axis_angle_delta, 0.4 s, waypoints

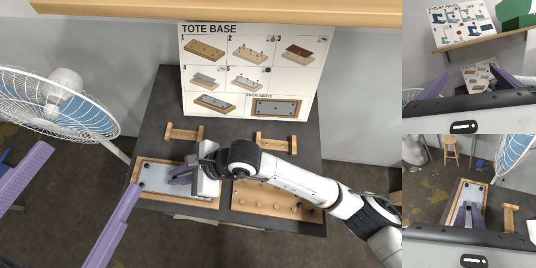R 548 83 74, 25 65 -72, 94 -35 0, 15. L 488 149 424, 75 -65 -7, -66 -75 -7, 128. Base. Camera 364 10 691, 42 -6 -90, -31 -95 -8

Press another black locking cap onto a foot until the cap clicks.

right position: 0.3 0.3 -0.8; rotation: 0.19 -0.32 -0.93 1.1; gripper: 0.0
left position: 0.0 0.0 0.0; rotation: -0.22 -0.33 -0.92 0.1
base: 0.0 0.0 0.0
